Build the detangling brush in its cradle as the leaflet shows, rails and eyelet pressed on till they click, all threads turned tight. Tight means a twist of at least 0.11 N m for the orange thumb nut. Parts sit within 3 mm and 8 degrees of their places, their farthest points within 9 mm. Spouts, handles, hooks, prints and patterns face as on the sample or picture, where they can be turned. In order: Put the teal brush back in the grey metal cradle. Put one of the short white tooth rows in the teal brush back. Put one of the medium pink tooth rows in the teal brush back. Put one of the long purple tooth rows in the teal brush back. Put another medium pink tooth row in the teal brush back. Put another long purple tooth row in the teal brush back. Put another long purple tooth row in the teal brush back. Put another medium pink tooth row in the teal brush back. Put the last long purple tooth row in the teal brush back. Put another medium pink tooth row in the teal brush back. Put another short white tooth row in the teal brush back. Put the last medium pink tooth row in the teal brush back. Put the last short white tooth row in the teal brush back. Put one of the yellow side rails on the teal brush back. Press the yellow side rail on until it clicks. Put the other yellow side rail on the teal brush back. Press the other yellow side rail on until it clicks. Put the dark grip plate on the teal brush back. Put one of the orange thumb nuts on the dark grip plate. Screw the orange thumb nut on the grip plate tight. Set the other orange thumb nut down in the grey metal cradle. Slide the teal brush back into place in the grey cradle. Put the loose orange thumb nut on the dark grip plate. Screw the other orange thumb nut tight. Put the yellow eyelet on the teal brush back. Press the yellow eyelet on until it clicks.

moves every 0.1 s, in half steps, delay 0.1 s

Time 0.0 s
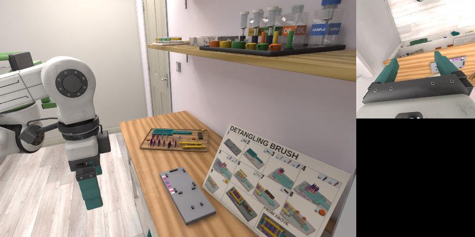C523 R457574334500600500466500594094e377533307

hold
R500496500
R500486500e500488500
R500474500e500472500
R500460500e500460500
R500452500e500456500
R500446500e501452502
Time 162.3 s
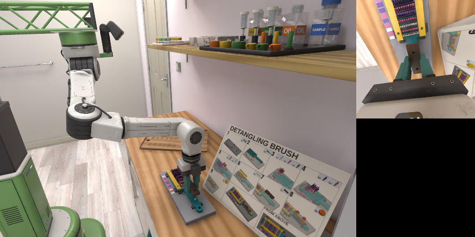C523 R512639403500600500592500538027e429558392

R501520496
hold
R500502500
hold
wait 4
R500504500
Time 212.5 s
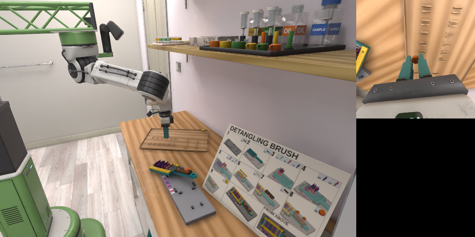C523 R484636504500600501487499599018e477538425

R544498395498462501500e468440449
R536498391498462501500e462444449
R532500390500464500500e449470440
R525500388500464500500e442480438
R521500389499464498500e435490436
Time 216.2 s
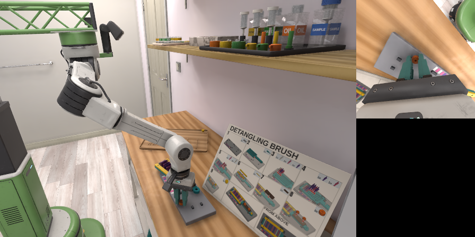C523 R501648396500600500405500532018e432539389

hold
hold
hold
R500486500
R499470502
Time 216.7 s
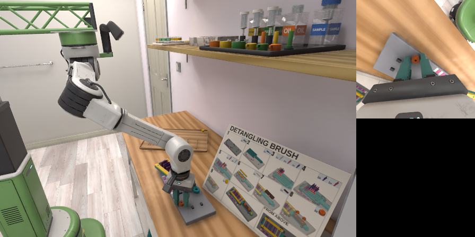C523 R501648396500600500405500531027e432538389

R497450509500496500500
R496442520500488500540
R492454536500476500540e494458495
R490474549500468500540e500470500
R488488558500464500540e504480501
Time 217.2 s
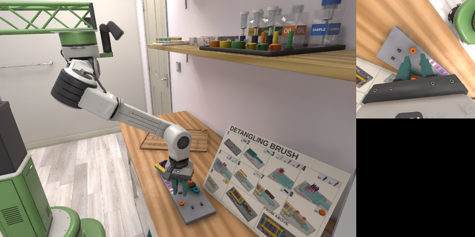C523 R500637401500600500402500520032e430529388

R487496560500464500540e507490504
R489498560500462500540e509494503
R485504561502462501536e512496505
R489496560502462499500e512494505
R487502560500462500500e516498506
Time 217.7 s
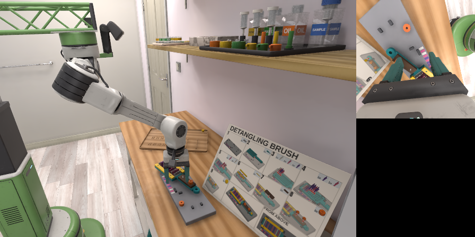C523 R496636417500600500401500486077e432527389

R487500560500464500500
R487498560500464500500
R487504560500462500500
R488498558500462500500
R488500552500466500500
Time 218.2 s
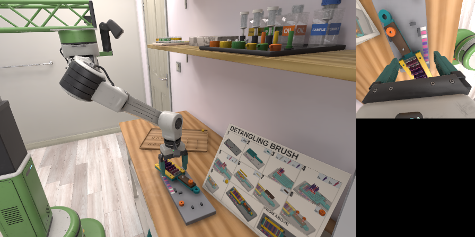C523 R494636431500600500410500457091e436527391

R489502547500472500500
R492512536500478500500
R494520523500486500500
R497522511
R499518504501498502500
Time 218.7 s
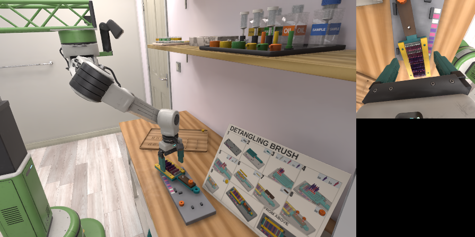C523 R491639442500600500423500437091e441530393

R500510500
hold
hold
hold
hold
R500504500e491514497
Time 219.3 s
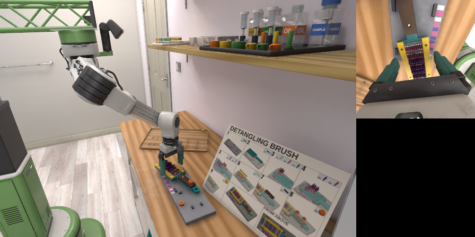C523 R491641442499600500423499436091e442531394

R498510501501500498500e483524493
R498522499e482544495
R498530499e487546498
R502524499
R500520500
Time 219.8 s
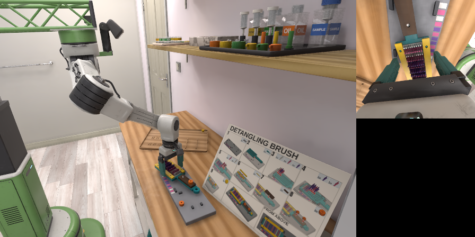C523 R491645442500600501423501436091e439538392

hold
hold
hold
R500500500500500500481
hold
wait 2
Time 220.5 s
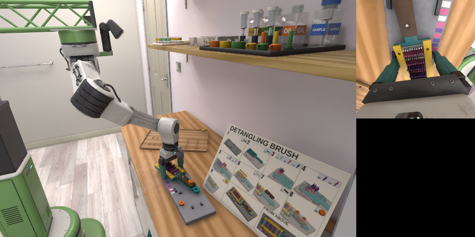C523 R491648442500600501423501436088e439541393

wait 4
R500498500500500500490
hold
hold
hold
R500492500
R500482500
R501478496498502501500
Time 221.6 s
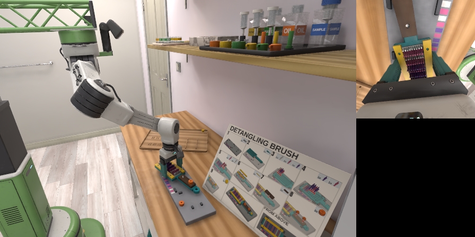C523 R491647442500600501423501436077e439540393

R507482488498506501500
R516488476500512500500
R525494463500520500500
R530500453500524500500
R533502450500524500500
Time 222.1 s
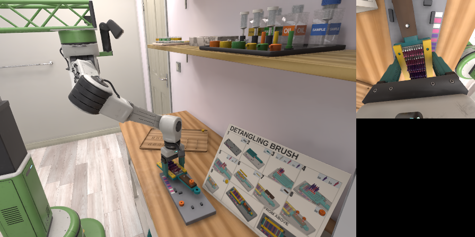C523 R494644437500600500418500443077e438537392

R530500455499522498500
R525498463499518498500
R517500474500514500500
R511500482500508500500
R507498489
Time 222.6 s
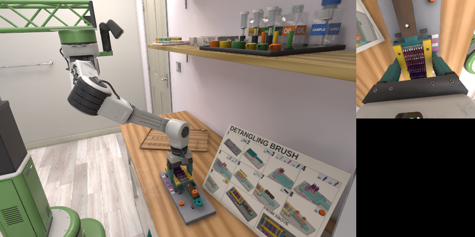C523 R501644427500600501408500460077e438539392

hold
R500498500500502500500
hold
hold
hold
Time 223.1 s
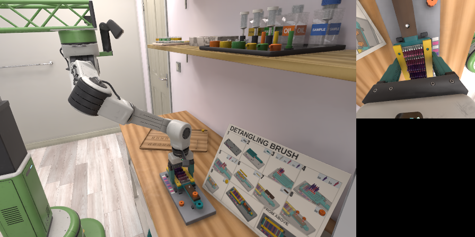C523 R502644426500600501408500461077e438539392

R500502500
R500506500498500501500
R498514501
R498520501
R500518500
R500512500
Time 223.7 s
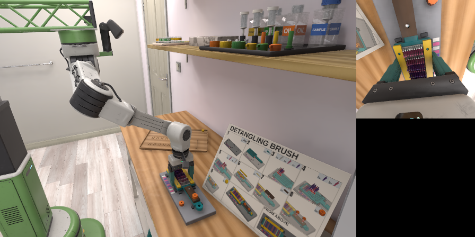C523 R502648426500600500408500461077e438542393

hold
R500500500
hold
hold
R500500500500500500510
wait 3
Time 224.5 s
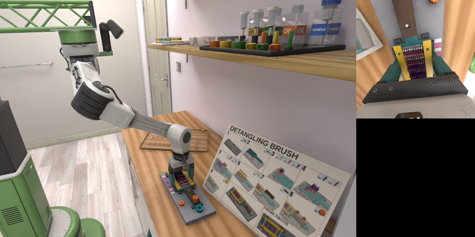C523 R502649426500600500408500461077e438542393

hold
hold
R498492501
R498476501
R499456490500498500500e496460493
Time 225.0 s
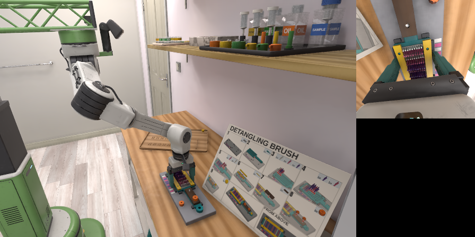C523 R502648426500600500408500461087e438541392

R500440473500492500500
R500442446500484500460
R497462415500474500460
R497482399500470500460
R498494402500470500460
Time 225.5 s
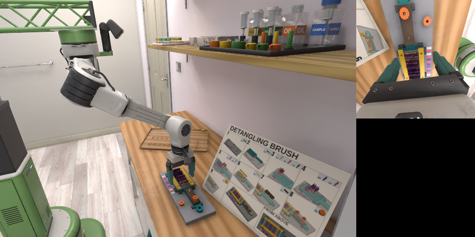C523 R502637415500600500413500451085e434531390

R499500419500474500460
R499506440500480500463e493498498
R497516463500488500500
R499530484
R499536496
